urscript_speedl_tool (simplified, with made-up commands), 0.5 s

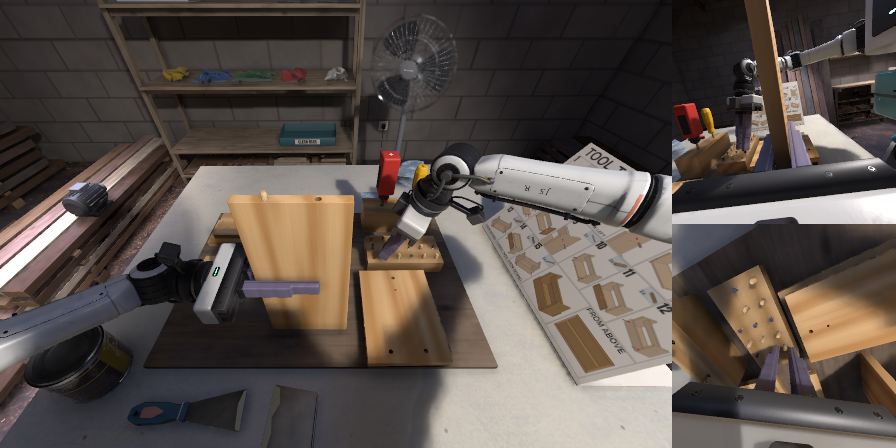R 120 453 397, -27 95 16, -50 0 -87, 18. L -38 354 244, 100 0 0, 0 0 -100, 15. Base. Head 0 43. Camera 527, 0 68 73, 100 0 0

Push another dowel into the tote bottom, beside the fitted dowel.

right: speedl(in_tool([0.005, 0.001, 0.016, 0.00, 0.00, 0.00]), a=5)
right: rq_move(219)
left: speedl(in_tool([0.000, 0.000, 0.000, 0.00, 0.00, 0.00]), a=5)
left: rq_move(255)
set_base([0.000, 0.000, 0.000])
set_head([0.00, 0.00])
